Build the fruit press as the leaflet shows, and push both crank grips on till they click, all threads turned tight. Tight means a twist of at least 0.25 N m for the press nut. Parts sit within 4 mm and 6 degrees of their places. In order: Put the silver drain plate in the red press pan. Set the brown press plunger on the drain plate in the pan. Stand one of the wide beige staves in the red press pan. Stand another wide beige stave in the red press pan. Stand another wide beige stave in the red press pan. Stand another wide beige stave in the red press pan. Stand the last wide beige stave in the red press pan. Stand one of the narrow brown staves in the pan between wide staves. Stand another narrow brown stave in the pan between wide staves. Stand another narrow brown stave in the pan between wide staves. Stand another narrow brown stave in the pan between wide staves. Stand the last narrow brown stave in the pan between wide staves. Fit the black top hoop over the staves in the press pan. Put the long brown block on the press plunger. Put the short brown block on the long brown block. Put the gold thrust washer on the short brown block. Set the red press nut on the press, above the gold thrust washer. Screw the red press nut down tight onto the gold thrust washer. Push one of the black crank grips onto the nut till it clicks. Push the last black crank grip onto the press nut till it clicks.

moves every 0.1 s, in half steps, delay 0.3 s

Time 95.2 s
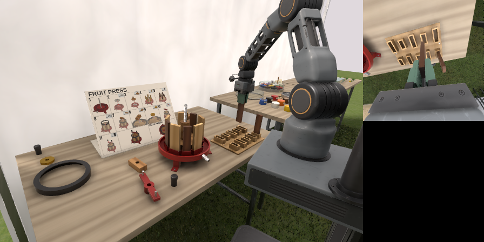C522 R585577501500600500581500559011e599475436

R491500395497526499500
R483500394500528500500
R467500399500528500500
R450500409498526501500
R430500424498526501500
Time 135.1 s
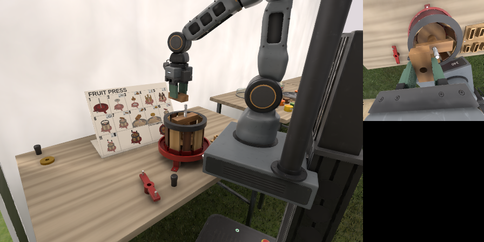C522 R505557445500600500574500567035e571464417

R503506503
hold
hold
R501508502
R501518502499500498500
R500526500
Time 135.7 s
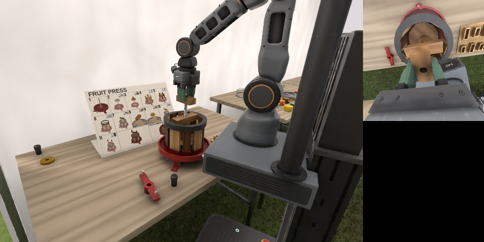C522 R510560449500600500575500566035e574464416

R500532500
R500544500
R500552500
R500544500
R500528500
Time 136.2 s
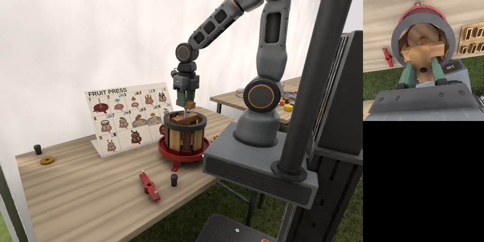C522 R511567449501600500575499566035e568464419

R502514499
hold
hold
hold
R500500500500500500513
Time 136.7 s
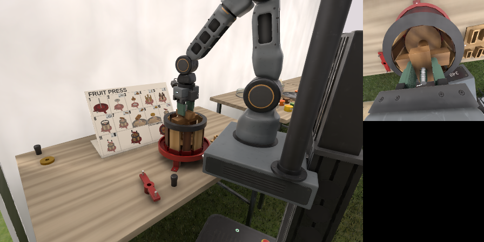C522 R511576449501600500575499566035e563465422

hold
hold
R498500501
hold
hold
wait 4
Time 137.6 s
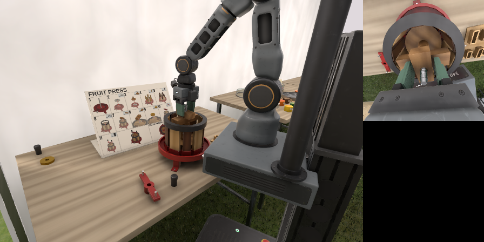C522 R511576449501600500575500566048e563465422

R502478499
R502454499
R502436499
R500428500
R498438501
R500458500
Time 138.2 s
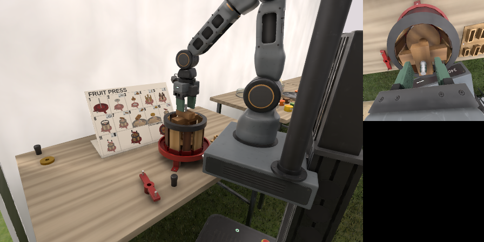C522 R511567449501600500575500566048e570464418

R500480500
hold
hold
hold
hold
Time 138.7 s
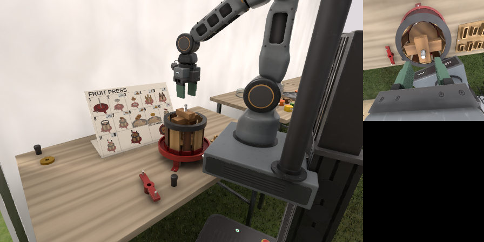C522 R511557449501600500575500566048e576464415

B500500500
B497500505
B491500514
B484500527
B478499541
B473498552
B468498562
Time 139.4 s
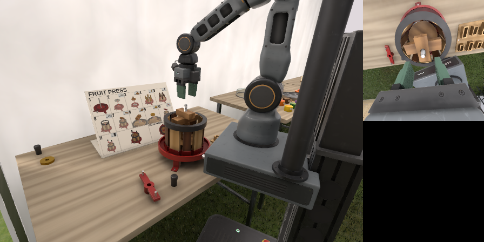C522 R512557448501600500574500567048e577464414

B463497568
R499500498 B458496575
B454495580
B452495582
B451494582
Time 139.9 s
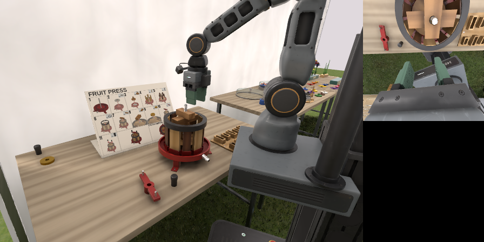C522 R522557425501600500560500580048e594464404

B449494583
R503498501 B449494580
B449494577
B451495574
B454495569
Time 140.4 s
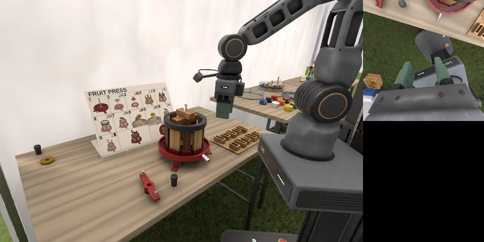C522 R545557394501600500533499594048e621464396

B457496564
B461496557
B465497550
B470497543
R498500501 B476497535
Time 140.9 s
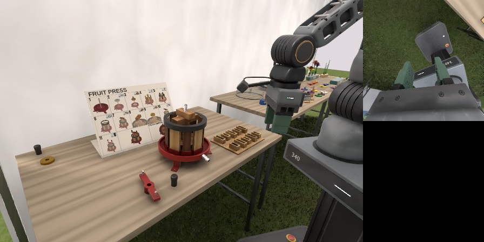C522 R573557375501600500507500600048e642464396

B482498525
B488498515
R498500501 B494498506
B501498501
B509498499
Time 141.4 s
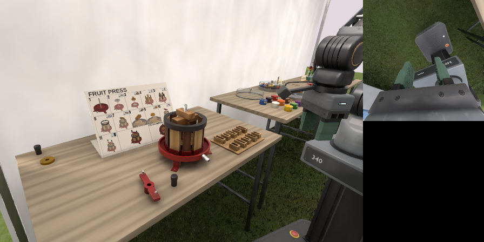C522 R592557367501600501491500600048e657464400

B517498500
B523498503
B530499505
B537499505
B543499502
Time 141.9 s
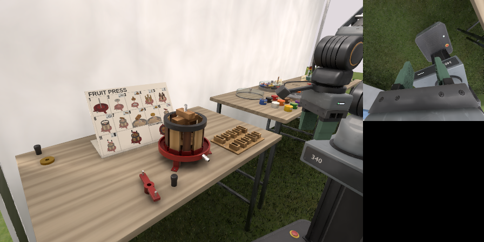C522 R588557367501600500493500600048e653464398

B549500499
B554500498
B558500495
R498502501 B562500493
B566501492
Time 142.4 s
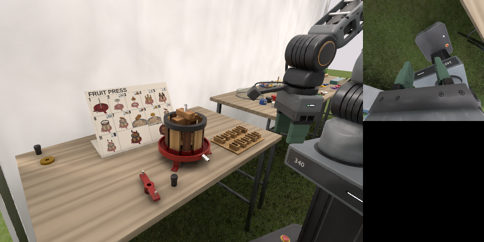C522 R566557361501600500496500600048e630464389

B568501490
B570501487
B570500485
B570500484
B570500484
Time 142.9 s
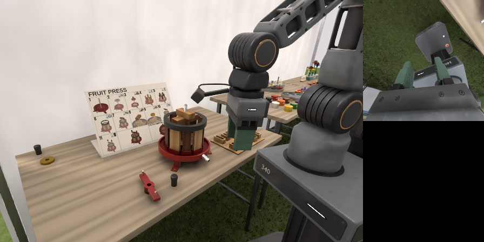C522 R535557353501600500500500600048e603464379

B569500485
B567500484
B563500484
B559500485
B555500485
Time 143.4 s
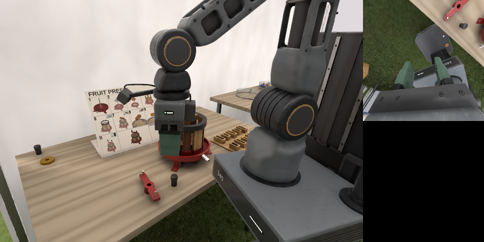C522 R496557345501600500506500600048e566464368

B551500487
B545500488
B539500490
B532500491
B525500493
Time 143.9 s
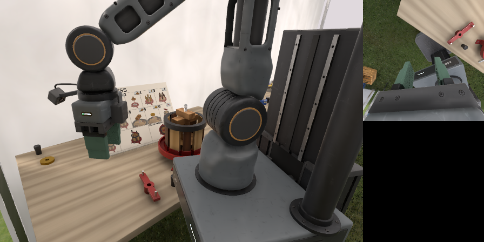C522 R461557341501600500511500599048e530464359

B518500495
B511501497
hold
hold
hold
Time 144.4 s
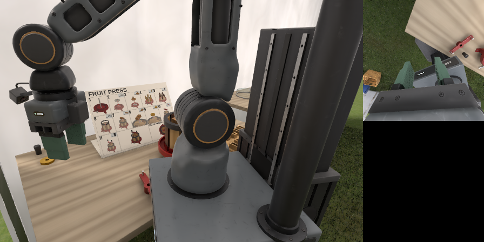C522 R447557340501600500514500599048e518464357

hold
R497502503500500500522 B500500500
R487510514501500502500
R471522530500502504500
R453534548501504506500
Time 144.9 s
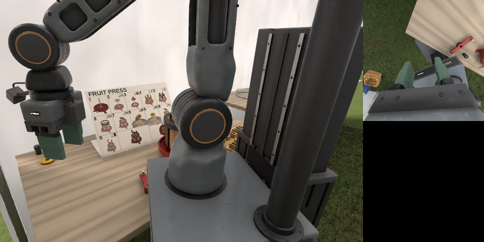C522 R446557340501600500514500599048e517464357

R443542564501504506500
R438548568501504508500
R436548569501504508500
R436548569503504507500
R437548571504504509500
